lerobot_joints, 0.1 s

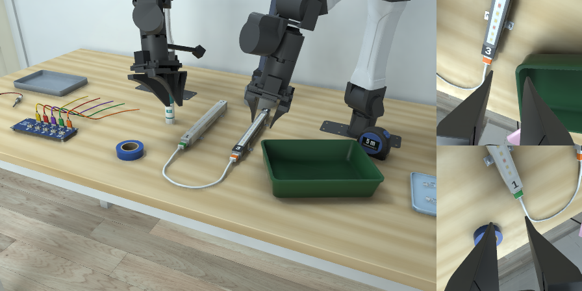R joints 29 -2 112 48 86 41, 319 -106 103, 28 25 -93, 14 94 29, 37. L joints 34 0 111 54 89 45, 294 106 94, 21 -15 -97, -17 97 -19, 38. Camera 996 327 454, -78 -36 -51, -44 90 3
{"right_j1.pos": 29.5, "right_j2.pos": -1.8, "right_j3.pos": 112.1, "right_j4.pos": 48.0, "right_j5.pos": 85.7, "right_j6.pos": 41.0, "right_grip.pos": 49, "left_j1.pos": 33.6, "left_j2.pos": -0.2, "left_j3.pos": 110.9, "left_j4.pos": 54.4, "left_j5.pos": 89.5, "left_j6.pos": 44.5, "left_grip.pos": 51}

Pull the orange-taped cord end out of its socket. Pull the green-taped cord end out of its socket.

{"right_j1.pos": 35.2, "right_j2.pos": 4.1, "right_j3.pos": 108.7, "right_j4.pos": 47.8, "right_j5.pos": 89.6, "right_j6.pos": 36.7, "right_grip.pos": 49, "left_j1.pos": 35.0, "left_j2.pos": 4.7, "left_j3.pos": 109.4, "left_j4.pos": 51.2, "left_j5.pos": 90.3, "left_j6.pos": 42.3, "left_grip.pos": 51}
